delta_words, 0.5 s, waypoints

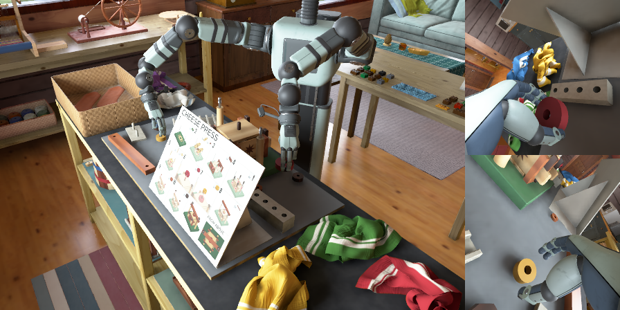R -296 757 1341, 0 100 0, 44 0 -90, 60, tips 12 3 104, 20 76 105, 5 76 106, -8 34 55. L 153 652 949, 0 100 -1, 2 1 100, 47, tips 13 -8 105, 20 -69 105, 5 -67 105, -8 -36 47. Base. Camera 1633, 0 55 84, 100 0 0

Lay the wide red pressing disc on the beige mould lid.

R right 1 up 1 near 1 tipaway 0 open 1t500500500i501500501m500500500r500500500 L left 43 up 74 away 90 cw 27 close 15t501485499i499507499m500507498r500500500 B500500500
